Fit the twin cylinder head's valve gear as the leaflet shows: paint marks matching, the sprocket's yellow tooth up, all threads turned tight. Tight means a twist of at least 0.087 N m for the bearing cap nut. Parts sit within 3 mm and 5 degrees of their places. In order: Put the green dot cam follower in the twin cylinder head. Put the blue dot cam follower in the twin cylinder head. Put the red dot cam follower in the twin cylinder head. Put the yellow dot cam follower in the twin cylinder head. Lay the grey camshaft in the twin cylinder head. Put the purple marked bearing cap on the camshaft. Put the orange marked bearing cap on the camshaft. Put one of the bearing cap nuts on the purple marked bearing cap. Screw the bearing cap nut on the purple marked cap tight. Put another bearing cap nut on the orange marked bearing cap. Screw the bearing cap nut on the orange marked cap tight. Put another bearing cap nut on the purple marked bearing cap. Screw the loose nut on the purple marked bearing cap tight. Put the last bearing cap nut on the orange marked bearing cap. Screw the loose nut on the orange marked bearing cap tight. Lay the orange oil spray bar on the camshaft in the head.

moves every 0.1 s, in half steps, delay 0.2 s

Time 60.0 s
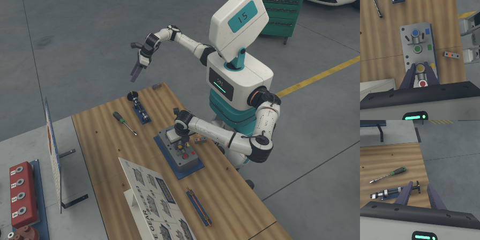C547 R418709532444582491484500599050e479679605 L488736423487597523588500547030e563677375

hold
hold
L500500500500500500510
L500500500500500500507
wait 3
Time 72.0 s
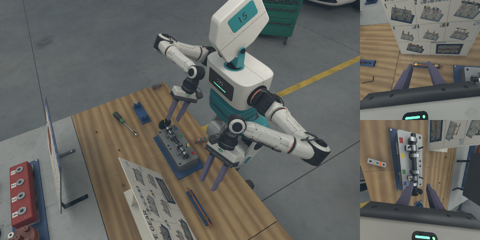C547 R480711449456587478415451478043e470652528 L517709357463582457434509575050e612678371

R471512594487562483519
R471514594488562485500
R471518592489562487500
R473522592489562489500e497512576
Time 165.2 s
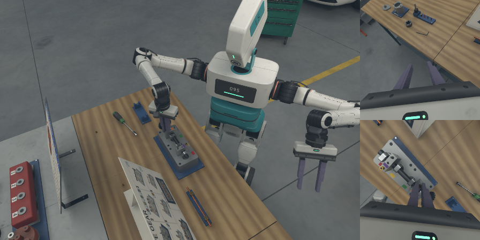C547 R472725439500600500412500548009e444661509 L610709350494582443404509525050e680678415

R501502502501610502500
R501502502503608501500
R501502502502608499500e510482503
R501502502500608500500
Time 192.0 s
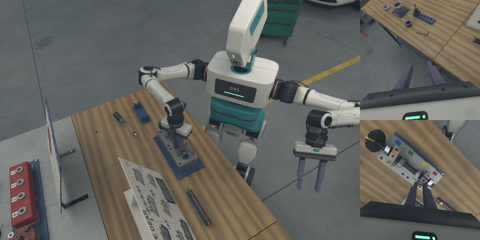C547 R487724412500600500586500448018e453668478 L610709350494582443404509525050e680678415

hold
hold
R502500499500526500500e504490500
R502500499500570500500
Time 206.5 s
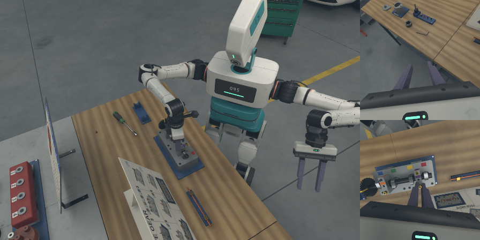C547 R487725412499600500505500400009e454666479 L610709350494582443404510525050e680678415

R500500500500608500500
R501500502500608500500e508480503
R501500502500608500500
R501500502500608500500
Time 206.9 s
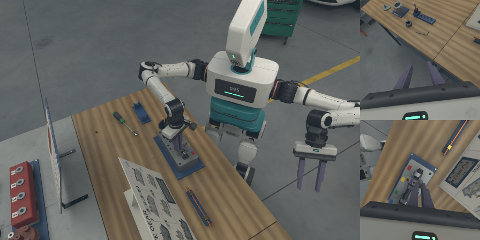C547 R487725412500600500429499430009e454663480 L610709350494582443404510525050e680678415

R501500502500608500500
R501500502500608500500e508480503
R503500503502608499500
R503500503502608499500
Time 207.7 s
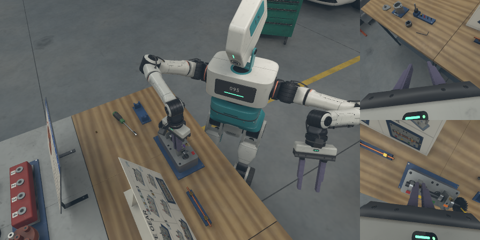C547 R486725412499600499438500578009e458655481 L610709350494582443404510525050e680678415

R504500500501608497500
R504500500501608497500e518474502
R504500500500608500500
R504500500500608500500
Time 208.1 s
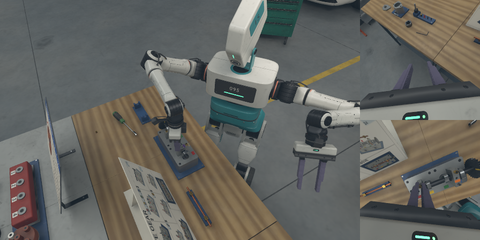C547 R486725412500600500516501599009e460650482 L610709350494582443404510525050e680678415

R504500500500582500500
R504500499500538500500
hold
hold
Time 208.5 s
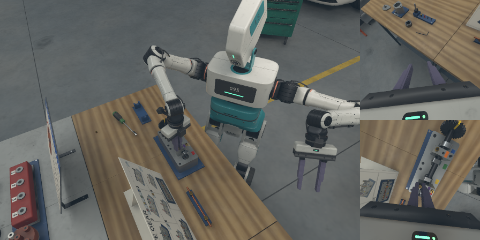C547 R486725412499600500575501566009e464645483 L610709350494582443404510525050e680678415

R504500499499498498510
R504500499499498498509
hold
hold
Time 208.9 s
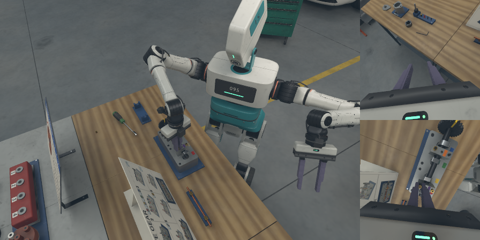C547 R486725412499600500576501565009e464645483 L610709350494582443404510525050e680678415

R500502500500492500500
R500502500500454500500
R500500500500412500500
R500500500500394500500
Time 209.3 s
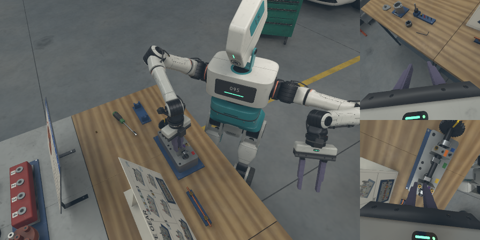C547 R487725412500600500571500571018e464645483 L610709350494582443404509525050e680678415

R500500500500392500500
R500500500500392500500e489518498
R500500500500392500500
R500500500500392500500
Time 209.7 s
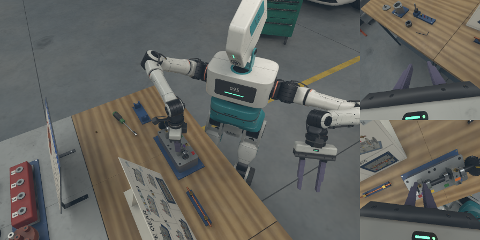C547 R487725412500600500498500600018e460650482 L610709350494582443404509525050e680678415

R500500500500392500500
R500500500500392500500
R500500500500392500500e493514498
R500500500498392501500
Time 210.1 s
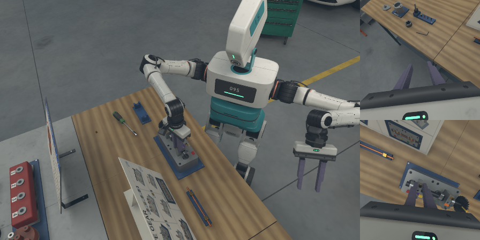C547 R487725412500600500424500565018e458655481 L610709350494582443404509525050e680678415

R500500500500392500500
R500500500500392500500
R499500498500392500500
R500500500500392500500e495512498
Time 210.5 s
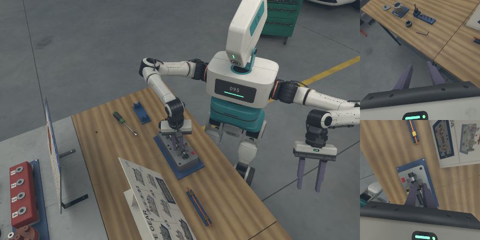C547 R487725412500600500401500487018e456659481 L610709350494582443404509525050e680678415

R500500500500394500500
R500500500500392500500
R500502500500392500500
R500500500500392500500e499510496
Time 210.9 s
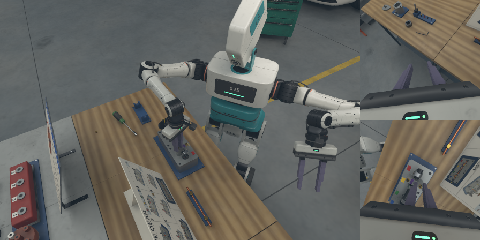C547 R487725412500600500443499418018e454662480 L610709350494582443404509525050e680678415

R501500502500392500500
R500500500500392500500
R500502500501392502500
R500500500501392502500
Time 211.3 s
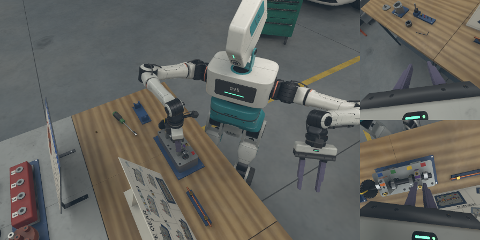C547 R487725412500600499523499403018e453665479 L610709350494582443404509525050e680678415

R500500500500400500500e499506498
R500500500500438500500
hold
hold
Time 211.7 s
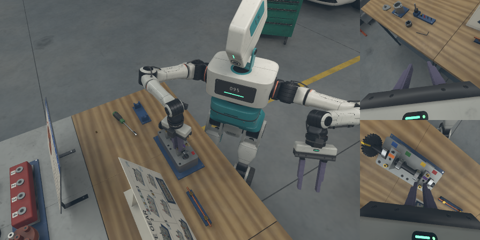C547 R487725412500600500584500445018e453668479 L610709350494582443404509525050e680678415

R500500500500500500482
hold
hold
hold
hold
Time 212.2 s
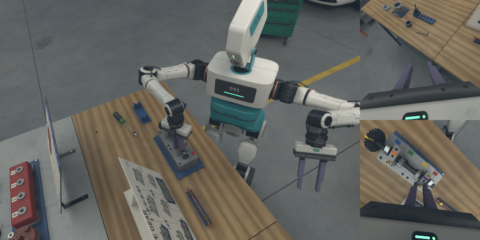C547 R487725412500600499586500449018e453668479 L610709350494582443404509525050e680678415

hold
R502500499500508500500
R502500499500546500500
R502500499500588500500
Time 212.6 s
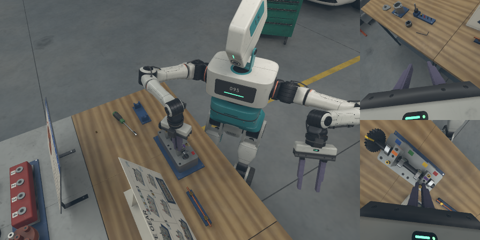C547 R487725412500600499586500448009e453668479 L610709350494582443404510525050e680678415

R502500499500606500500
R502500499499608498500e503484503
R500500500499608498500
R500500500500608500500
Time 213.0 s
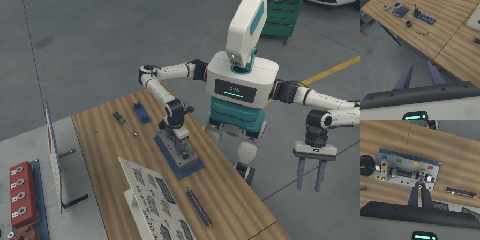C547 R487725412499600500544500410009e453667479 L610709350494582443404510525050e680678415

R500500500500608500500
R500500500500608500500e504484505
R501500502500608500500
R501500502500608500500
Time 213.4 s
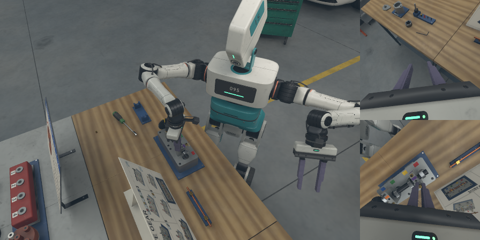C547 R487725412499600500463500407009e454664479 L610709350494582443404510525050e680678415

R501502502500608500500
R501502502500608500500e507480506
R503502501500606500500
R503502501500606500500
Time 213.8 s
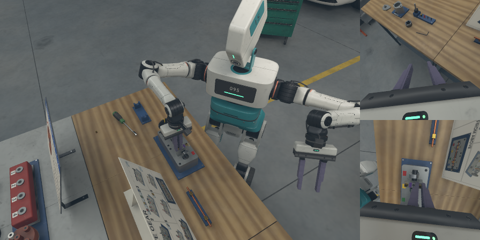C547 R487725412499600500406499465009e455661480 L610709350494582443404510525050e680678415

R503502501500608500500
R503502501500608500500e508480505
R503502501499608498500
R503502501499608498500
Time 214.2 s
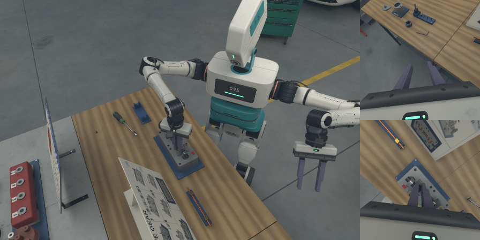C547 R487725412499600500411499546009e457657481 L610709350494582443404510525050e680678415

R503502501500608500500
R504502500502608499500e516476503
R504502500502608499500
R504502500500608500500
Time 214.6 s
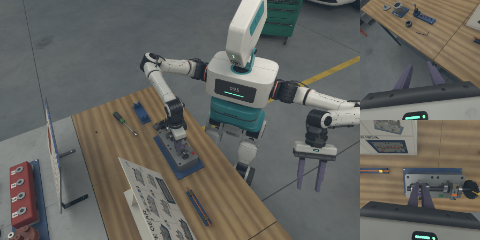C547 R486725412499600499475501597009e459652482 L610709350494582443404510525050e680678415

R504502500499608498500
R504502500499600498500
R503502501500562500500
R501502502
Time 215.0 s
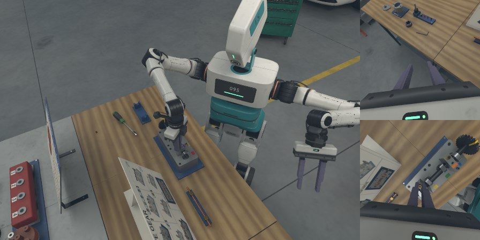C547 R487725412499600499555501584010e462647483 L610709350494582443404510525050e680678415

R501502502502504499500
hold
hold
R501502502500498500515
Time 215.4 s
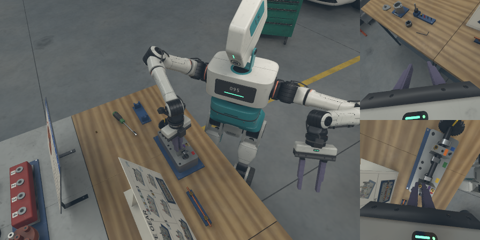C547 R487725412499600499576501565010e464646483 L610709350494582443404510525050e680678415

hold
hold
hold
hold
hold
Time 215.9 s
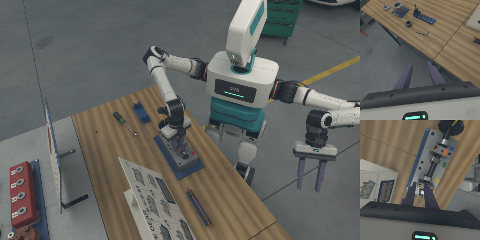C547 R487725412500600499576501565025e463646483 L610709350494582443404510525050e680678415

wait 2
R501484502
R497466503
R481456507499494503500
R461456515499488503516e494486528
R433468525498480505500
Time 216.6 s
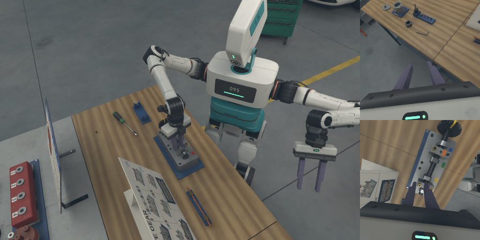C547 R487721412500600499576501565025e464645484 L610709350494582443404509525050e680678415

R412486533497472508500
R403502539497470510500
R403510539497472510500e450536553
R405516538500472511500e451542553
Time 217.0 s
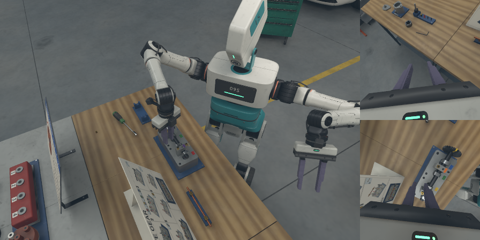C547 R473715418496600497565505576025e459644493 L610709350493582443404509525050e680678415

R405522538500470511500e457546550
R407524537500470511500e462550551
R405524538498472511500
R405522538500472511500
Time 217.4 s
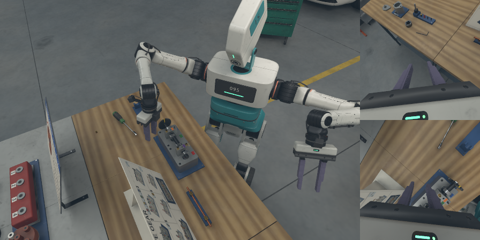C547 R452718427490599494545510589041e448653505 L610709350493582443404509525050e680678416

R407522537501472513500
R407524537501472513500e481544546
R407526537501472513500
R405524538502472512500
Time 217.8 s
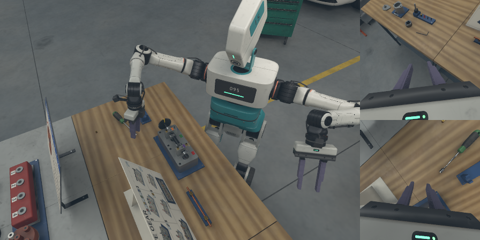C547 R431723436483598490523513596041e442662517 L610709350493582443404509525050e680678415

R407522537503472514500
R406522535501472515500
R407524537503472514500
R405524538503472514500
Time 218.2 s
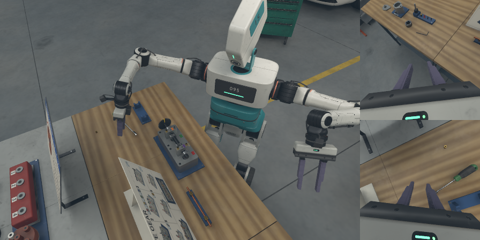C547 R410729445477597487500513599041e440671526 L610709350493582443404509525050e680678415

R405524538503472514500
R407524537503472514500
R407522537504472516500
R407524537506472515500
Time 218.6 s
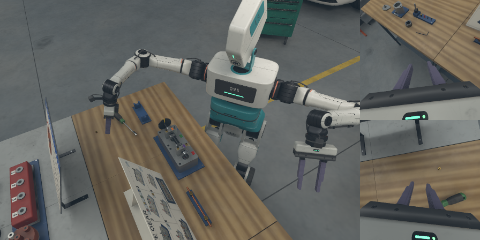C547 R389734453471594484478510597041e439677532 L610709350493582443404509525050e680678415

R412528533506474515500
R436536524502480512500
R463538514501488508500
R482524504
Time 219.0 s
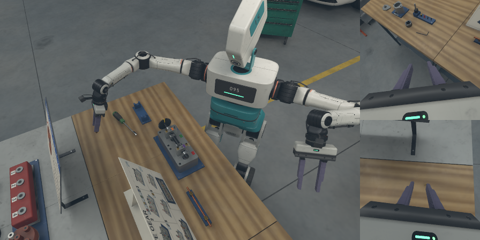C547 R369740462465592481457502590041e439681534 L610709350494582443404509525050e680678415

R496508500501498502500
hold
hold
R505504502500482500500
